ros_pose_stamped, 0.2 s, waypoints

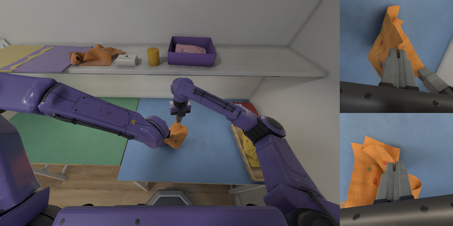R 491 -46 172, 0 1 -100, 19 -98 -1, 3. L 387 40 197, 46 -5 -89, 88 -8 46, 3. Base. Head 0 50. Camera 127 0 660, 64 0 -77, 0 -100 0
right_pose: {position: {x: 0.4913, y: -0.0461, z: 0.1722}, orientation: {x: -0.996, y: -0.093, z: -0.002, w: 0.005}}
right_gripper: {position: 0.0029}
left_pose: {position: {x: 0.3867, y: 0.0399, z: 0.1971}, orientation: {x: 0.718, y: 0.654, z: 0.157, w: 0.176}}
left_gripper: {position: 0.0030}
base: {forward: 0.0000, left: 0.0000, turn_left: 0.000}
head: {pan: 0.000, tilt: 0.873}

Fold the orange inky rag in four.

right_pose: {position: {x: 0.4883, y: -0.0687, z: 0.1987}, orientation: {x: -0.997, y: 0.079, z: -0.008, w: 0.005}}
right_gripper: {position: 0.0058}
left_pose: {position: {x: 0.3959, y: 0.0538, z: 0.2178}, orientation: {x: 0.722, y: 0.657, z: 0.145, w: 0.159}}
left_gripper: {position: 0.0060}
head: {pan: 0.002, tilt: 0.864}
